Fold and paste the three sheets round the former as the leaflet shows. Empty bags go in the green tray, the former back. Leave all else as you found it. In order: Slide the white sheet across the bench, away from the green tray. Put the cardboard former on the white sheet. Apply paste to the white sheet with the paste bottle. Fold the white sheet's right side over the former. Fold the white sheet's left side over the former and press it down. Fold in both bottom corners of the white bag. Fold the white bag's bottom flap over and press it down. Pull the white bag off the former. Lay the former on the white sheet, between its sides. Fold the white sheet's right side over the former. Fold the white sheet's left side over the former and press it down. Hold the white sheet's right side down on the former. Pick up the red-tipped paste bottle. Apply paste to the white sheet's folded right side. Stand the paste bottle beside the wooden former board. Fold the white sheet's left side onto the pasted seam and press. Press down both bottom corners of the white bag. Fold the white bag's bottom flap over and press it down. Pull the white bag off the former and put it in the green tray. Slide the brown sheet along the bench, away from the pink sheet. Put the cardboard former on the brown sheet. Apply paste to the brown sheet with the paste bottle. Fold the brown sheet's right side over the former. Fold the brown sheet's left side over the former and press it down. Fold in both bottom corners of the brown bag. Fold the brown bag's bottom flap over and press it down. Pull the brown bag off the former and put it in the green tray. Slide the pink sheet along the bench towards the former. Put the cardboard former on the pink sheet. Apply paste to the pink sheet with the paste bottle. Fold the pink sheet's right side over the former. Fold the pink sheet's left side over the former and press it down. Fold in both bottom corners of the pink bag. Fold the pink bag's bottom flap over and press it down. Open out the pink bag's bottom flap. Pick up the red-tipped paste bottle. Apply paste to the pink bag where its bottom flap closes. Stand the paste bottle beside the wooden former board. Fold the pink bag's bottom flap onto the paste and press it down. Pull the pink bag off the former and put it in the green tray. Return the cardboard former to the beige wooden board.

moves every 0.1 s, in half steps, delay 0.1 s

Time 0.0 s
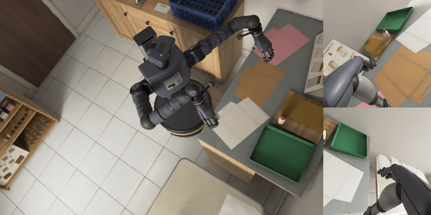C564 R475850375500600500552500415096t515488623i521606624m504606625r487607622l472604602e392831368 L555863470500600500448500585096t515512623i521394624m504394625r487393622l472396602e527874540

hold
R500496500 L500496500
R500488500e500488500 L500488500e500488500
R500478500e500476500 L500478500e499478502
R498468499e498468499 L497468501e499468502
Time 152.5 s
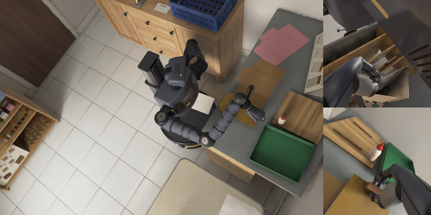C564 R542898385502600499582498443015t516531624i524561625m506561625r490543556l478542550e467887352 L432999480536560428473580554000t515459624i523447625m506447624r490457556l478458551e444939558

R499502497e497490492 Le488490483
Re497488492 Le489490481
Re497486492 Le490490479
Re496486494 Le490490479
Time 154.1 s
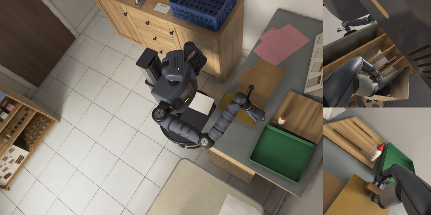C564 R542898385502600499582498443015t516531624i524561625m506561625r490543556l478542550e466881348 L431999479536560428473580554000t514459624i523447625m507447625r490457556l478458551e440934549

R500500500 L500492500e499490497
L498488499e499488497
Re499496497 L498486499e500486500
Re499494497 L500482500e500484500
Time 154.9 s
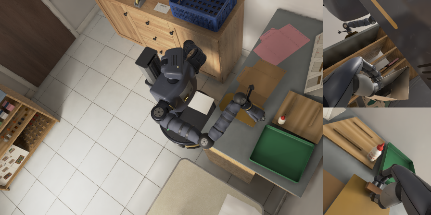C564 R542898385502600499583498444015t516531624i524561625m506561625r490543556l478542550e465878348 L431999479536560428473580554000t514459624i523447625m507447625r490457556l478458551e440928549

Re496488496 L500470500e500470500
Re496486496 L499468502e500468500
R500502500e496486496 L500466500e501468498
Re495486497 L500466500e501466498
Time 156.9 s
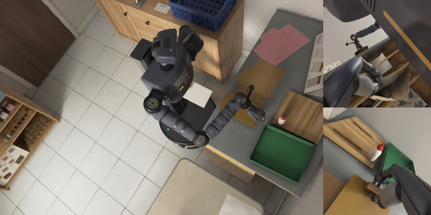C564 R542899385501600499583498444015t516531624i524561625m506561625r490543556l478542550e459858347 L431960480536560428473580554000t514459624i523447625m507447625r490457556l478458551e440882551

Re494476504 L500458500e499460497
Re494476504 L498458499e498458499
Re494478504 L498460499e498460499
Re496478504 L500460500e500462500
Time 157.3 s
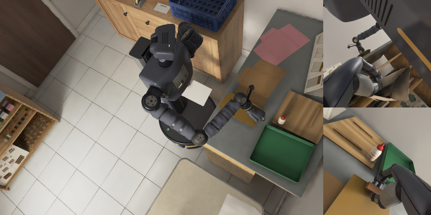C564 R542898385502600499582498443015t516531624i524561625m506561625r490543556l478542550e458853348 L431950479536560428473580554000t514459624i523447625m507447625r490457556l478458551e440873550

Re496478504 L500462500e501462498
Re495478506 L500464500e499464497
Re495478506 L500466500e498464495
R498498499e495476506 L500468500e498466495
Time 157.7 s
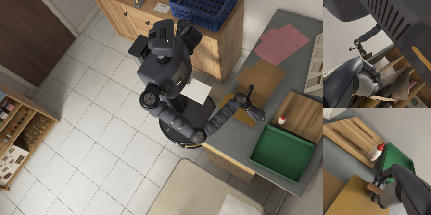C564 R542899385501600499582498444015t516531624i524561625m506561625r490543556l478542550e457849349 L431943479536560428473580554000t514459624i523447625m507447625r490457556l478458551e440866550

Re496478504 L500470500e497470496
Re497482505 L500472500e498472499
Re497486505 L500474500e500476500
R500498500e497488505 L500476500e500478500
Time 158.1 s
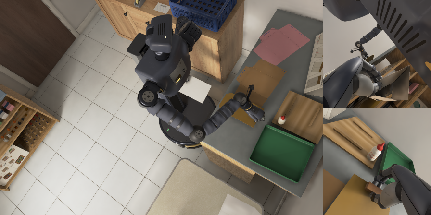C564 R542898385501600499582498443015t516531624i524561625m506561625r490543556l478542550e456844350 L431936479536560428473580554000t514459624i523447625m507447625r490457556l478458551e440859549

Re498488504 L500480500e500480500
Re498488504 L500482500e500484500
L500484500e500486500
L500488500e500488500
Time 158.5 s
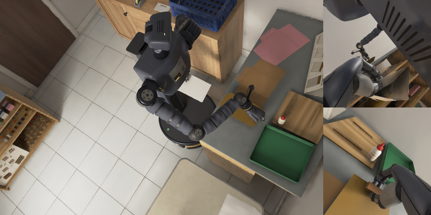C564 R542898385501600499582498443015t516531624i524561625m506561625r490543556l478542550e456842351 L431932479536560428473580554000t514459624i523447625m507447625r490457556l478458551e440855549

Rt502519493i499495498m499493497 L500492500e500492500
L498494499
hold
hold
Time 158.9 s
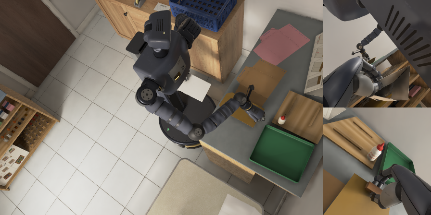C564 R542898385502600499582498443015t516532624i524562625m506561625r490543556l478542550e456841351 L431930479536560428473580554000t514459624i523447625m507447625r490457556l478458551e440853549

R496496498t501517494i499493498 L502500501502498501500
R483494480 L513518497508496502500
R465492458 L525538495516494504500
R450490439 L536554491524492505500
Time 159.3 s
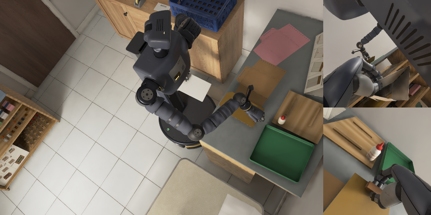C564 R540898382502600499582498443015t516532623i524562625m506561625r490543556l478542550e452841347 L433933479537563432471577556000t514459624i523447625m507446625r490457556l478458551e440853549

R442488428e440486432 L543564490528490507500t502490497i500504498m499502499
R437488426e434482431 L544568488529488510500i500505498m499503499
R437488426e429484437 L542568488530488513500t502488496
R437488426501500503500e426484443 L538564481527490518500t502487495i499506498m500504498
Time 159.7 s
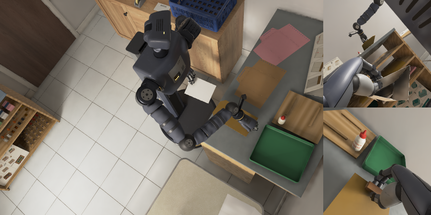C564 R527895366502600499582498443015t516532623i524562625m506561625r490543556l478542550e437838332 L443948478537578449462562568000t515459624i524447625m506446625r490457556l478458551e439856546

R437488424e424478446 L533560474522492522500
R436488423e421476452 L527556469518492527500t501487495i498507498
R435488425502500501500e419474457 L522550464516492530500
R437488426 L515538461511494532500
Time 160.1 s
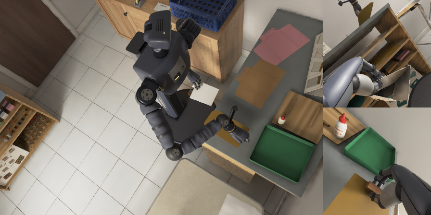C564 R514893351501600499582498443015t516532623i524562625m506561625r490543556l478542550e424834323 L449961473526589463449545573000t515458624i524447625m506446625r490457556l478458551e440859543

R437488426 L509528455505496534500
R437488426501500503500 L505522449501496534500
R437488424 L503514445498496535500
R437488426e421458483 L498506445495498536500
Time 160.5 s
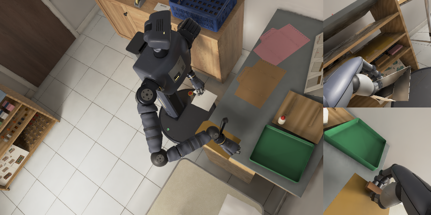C564 R498890333501600500582499443015t516532623i524562625m506561625r490543556l478542550e401827315 L450969462501595468436525573000t515459624i524448625m506447625r490457556l478458551e443864538

R437488428 L496498445494498535500
R448488438 L496490442494498535500
R460492451t500517494 L494486441492500534500
R478496473 L492480440490500533500
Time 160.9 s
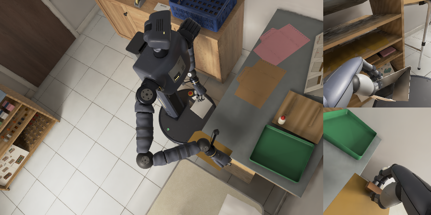C564 R486888318501600500583499444015t516532623i524562625m506561625r490543556l478542550e387820314 L448968449476590463430510571000t515459624i524448625m506446625r490457556l478458551e447868535

R493500492 L494476441492500534500
L491470442491502536500
L491464442489502535500
L492460445490502533500
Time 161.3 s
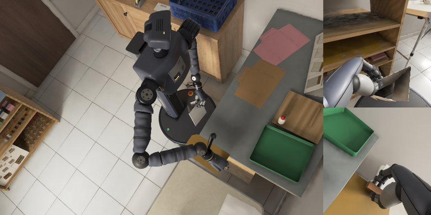C564 R484888316500600500582499443015t516532623i524562625m506562625r490543556l478542550e386819314 L445961435453578458430497571000t515459624i524448625m506446625r490457556l478458551e454871531

L490456444490504533500
L489452445490506533500
L492448449492506534500
L493446452494508535500
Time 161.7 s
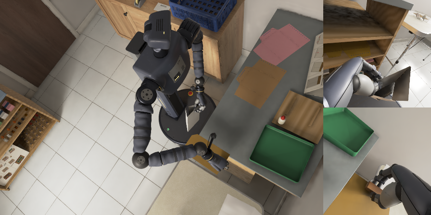C564 R484888316500600500582500443015t516532623i524562625m506562625r490543556l478542550e386819314 L443951423434560454435485574000t515459624i524448625m506446625r490457556l478458551e465873527

L491440451494508535500e524508479
L491438455494510535500e512508481
L492434458495512533500e518508478
L495432462497514532500e530506477
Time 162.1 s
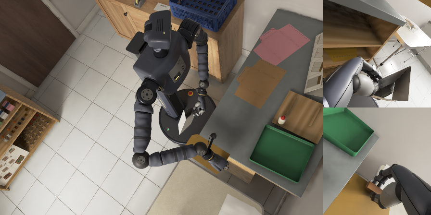C564 R484888316500600500582500443015t516532623i524562625m506562625r490543556l478542550e386819314 L440937413418538457446472579000t515459624i524448625m506446625r490457556l478458551e471875522

L496436469500514531500e532504476
L497460483500508518500
hold
hold
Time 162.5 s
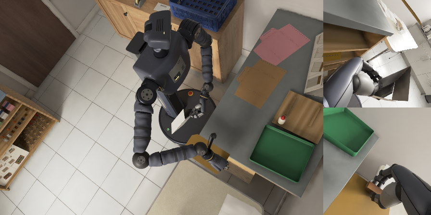C564 R484888316500600500582500443015t516532623i524562625m506562625r490543556l478542550e386819314 L439926407410523464457464583000t515459624i524448625m506446625r490457556l478458551e475876519

L500500500500500500500
hold
hold
L499470488503508513500t502487495i498507496
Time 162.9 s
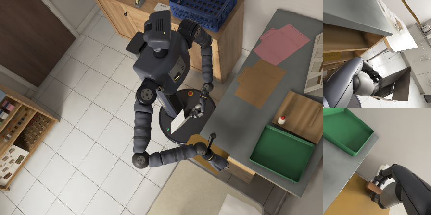C564 R484888316500600500582500443015t516532623i524562625m506562625r490543556l478542550e386819314 L439925407410523464457464583000t515459624i524448625m506446625r490457556l478458551e475876519

L499438479505516525500
Rt499516494 L502428479506520528500
L504428482510522525500
L507428486513524522500
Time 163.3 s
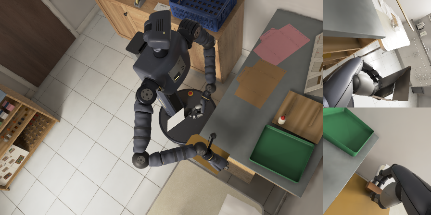C564 R484888316500600500582500443015t515532623i524562625m506562625r490543556l478542550e386819314 L439912404403509475474455585000t515459624i523448624m506447625r490457556l478458551e484875513

L513432491518524518500
L521438493521524513500
L530442495524524505500
L538446495527520500500
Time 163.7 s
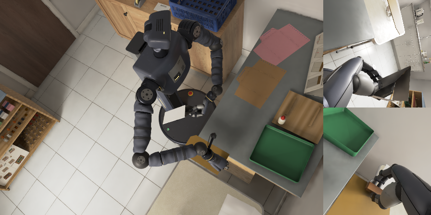C564 R484888316500600500582500443015t514532623i524562625m506562625r490543556l478542550e386819314 L441899403400500491493442581000t515459624i523448624m506447625r490457556l478458551e493874507

L548452493528516494500
L558458491527514487500
L568460489525510481500
Rt501517495m500491497 L574462486521504479500
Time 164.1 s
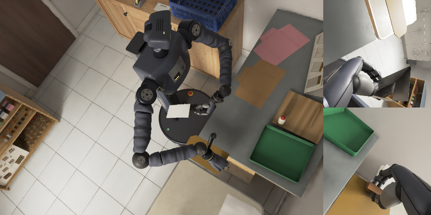C564 R484888316500600500582500443015t514532623i524562625m506562625r490543556l478542550e386819314 L454888401400507505499425566000t515459624i523448624m506446625r490457556l478458551e511865495

L578466483518500478500
L580466480514496476500
L578464479512494477500
L578464479509494478500
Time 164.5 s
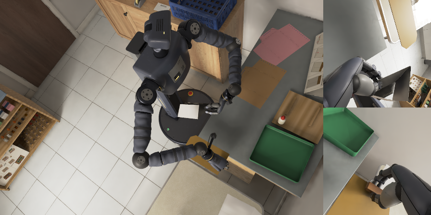C564 R484888316500600500582500443015t514532624i524562625m506562626r490543556l478542550e386819314 L469881398402521506486418556000t515459624i523448624m506446625r490457556l478458551e519857490

L578462479504494478500e538452479
L573460479502492479500
L573458479502492479500
Rt502517494 L571454480499492479500
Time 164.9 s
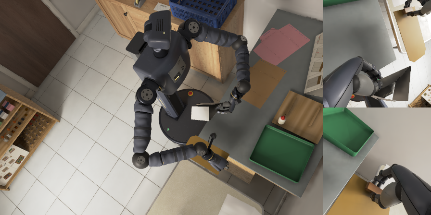C564 R484888316500600500582500443015t514532624i524562625m506562626r490543556l478542550e386819314 L487873393407537502469420551000t515459624i523448624m506446625r490457556l478458551e527847486

L568454480498492481500
L560462483499492484500
L546470485497494487500
L524484492499496493500
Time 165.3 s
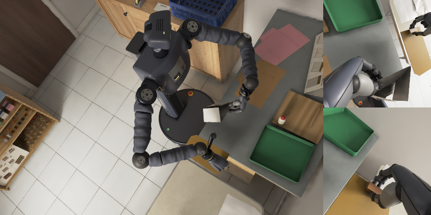C564 R484888316500600500582500443015t515532624i524562625m506561626r490543556l478542550e386819314 L503864388414551496454426549000t515459624i523448624m506446625r490457556l478458551e532838482

L507494499
hold
hold
hold
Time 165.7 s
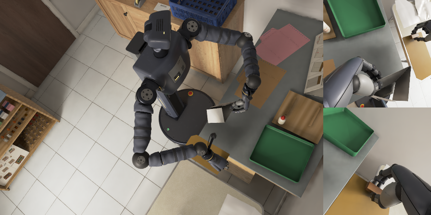C564 R484888316500600500582500443015t515532624i524562625m506561626r490543556l478542550e386819314 L506863388415553495452427548000t515459624i523448624m506446625r490457556l478458551e533837482

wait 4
L505516498503500504500
L513532496508500506500
L517542493513500509500
L520546492513500511500
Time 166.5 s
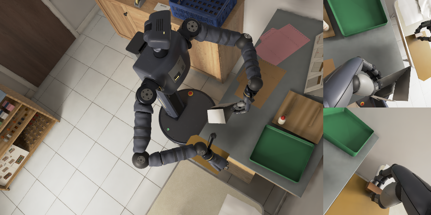C564 R484888316500600500582500443015t515532624i524562625m506561626r490543556l478542550e386819314 L507867387413550497454423545000t515459624i523448624m506446625r490457556l478458551e532838481

L518546491511500510500
L517542493512500508500
L511534496
L506528496504500502500
